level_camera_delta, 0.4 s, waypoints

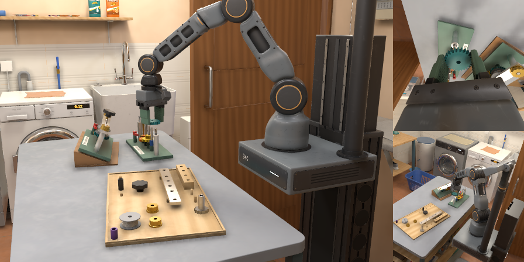R -153 296 1359, 0 100 -1, -71 -1 -71, 48. Base. Camera 439, 0 24 97, 100 0 0

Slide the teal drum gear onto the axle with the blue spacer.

R488516548501503500490 B500500500
